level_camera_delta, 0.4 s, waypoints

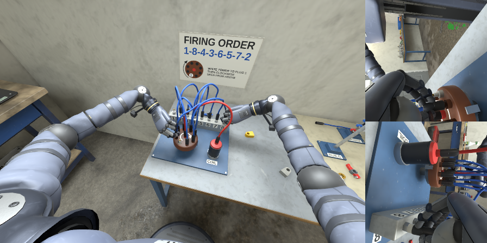R 223 522 498, -33 70 63, -86 5 -51, 6, tips 9 33 124, 28 50 124, 6 57 125, -10 43 56, -22 42 51. L -30 497 390, 71 70 7, -14 4 99, 7, tips 15 -36 124, 25 -58 125, 6 -57 125, -10 -42 57, -22 -41 52. Base. Camera 638, 0 74 67, 100 0 0

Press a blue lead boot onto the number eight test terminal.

R499505502499500499494t511542479i491485492m499481490r500499500l500500500 L503529511495500504493t506458475i493524489m499521488r501500500l500500500 B500500500
